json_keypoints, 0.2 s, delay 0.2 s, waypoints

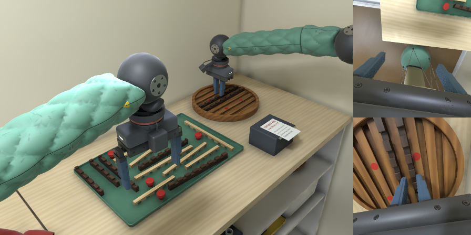R 997 -452 54, 0 0 -100, 99 12 0, 19. L 507 181 297, 0 0 -100, 0 -100 0, 110. Camera 32 442 769, 69 -48 -54, -59 -81 -4
{"right": {"points": [996.5, -452.4, 174.1, 977.2, -454.7, 54.1, 1016.4, -449.9, 54.2]}, "left": {"points": [507.4, 180.5, 417.4, 507.2, 115.8, 297.3, 507.0, 245.8, 297.5]}}

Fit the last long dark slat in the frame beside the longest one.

{"right": {"points": [970.0, -421.6, 192.9, 948.2, -423.8, 73.0, 991.3, -418.5, 72.9]}, "left": {"points": [506.8, 180.6, 417.6, 506.7, 115.8, 297.5, 506.6, 245.8, 297.7]}}
